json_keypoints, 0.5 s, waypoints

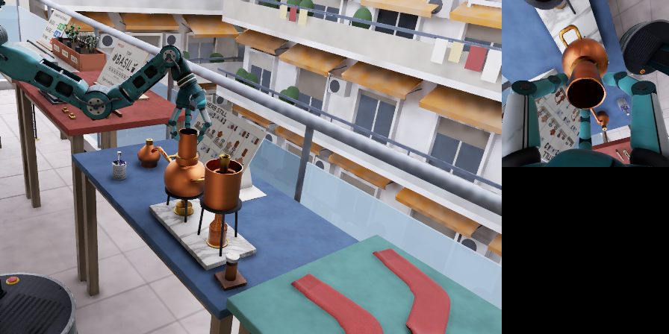R 631 166 302, -1 -1 -100, -99 15 0, 63, tips 0 -40 152, 35 20 152, -35 20 152. Base. Camera 1010 -1154 822, -12 91 -41, 98 17 11
{"arm": {"points": [632.0, 166.7, 421.9, 672.5, 159.2, 301.8, 590.2, 172.0, 302.1], "thumb": [0.0, -39.7, 151.9], "index": [34.8, 20.1, 152.4], "middle": [-34.6, 20.0, 152.1]}, "base": [0.0, 0.0, 0.000]}

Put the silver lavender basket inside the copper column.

{"arm": {"points": [629.2, 169.4, 441.7, 675.6, 161.2, 321.7, 582.3, 175.3, 321.8], "thumb": [0.0, -45.4, 151.9], "index": [39.8, 22.7, 152.4], "middle": [-39.7, 22.9, 152.1]}, "base": [0.1, 0.0, 0.001]}
